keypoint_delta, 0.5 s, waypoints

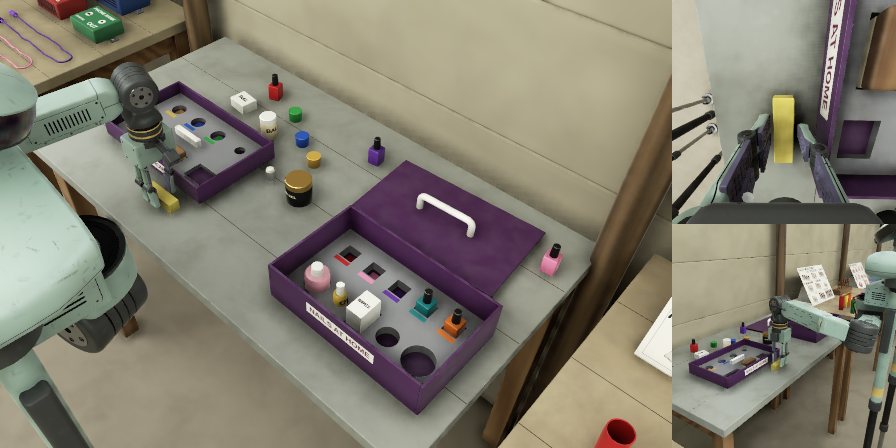R -349 882 957, 0 100 0, 68 0 73, 34. Base. Camera 914, 1 71 70, 100 -1 0

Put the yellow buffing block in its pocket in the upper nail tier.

R500500500511500512489500488 B500500500
